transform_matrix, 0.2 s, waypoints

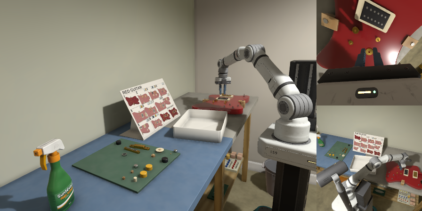R -351 -551 124, 0 0 -100, -62 78 0, 20. Base. Camera 1204 180 501, -71 -65 -26, -66 75 -5
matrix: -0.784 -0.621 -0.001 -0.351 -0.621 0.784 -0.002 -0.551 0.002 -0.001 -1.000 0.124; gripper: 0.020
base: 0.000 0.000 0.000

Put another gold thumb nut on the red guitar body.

matrix: -0.793 -0.609 0.001 -0.363 -0.609 0.793 0.000 -0.543 0.000 -0.001 -1.000 0.116; gripper: 0.015
